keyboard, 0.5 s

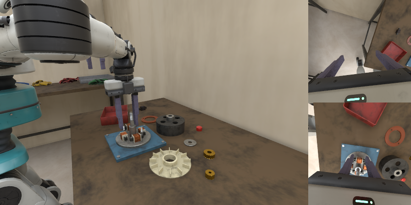R -106 239 533, -1 100 0, 88 1 47, 45. L -351 53 968, 0 100 0, 78 0 -63, 128. Base. Camera 292, -1 29 96, 100 5 0

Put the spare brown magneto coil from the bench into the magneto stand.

R> f13 z15
